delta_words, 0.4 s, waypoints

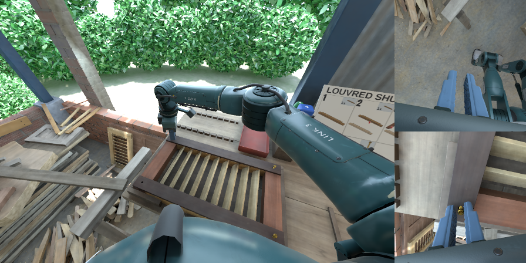R -105 435 440, -1 100 2, 5 2 -100, 13. L -415 289 86, 1 100 0, 99 -1 15, 13. Base. Head -9 43. Camera 494, 0 68 73, 100 0 0

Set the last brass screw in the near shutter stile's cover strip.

R up 6 tipaway 0 open 5 L down 1 away 1 tipaway 0 B500500500
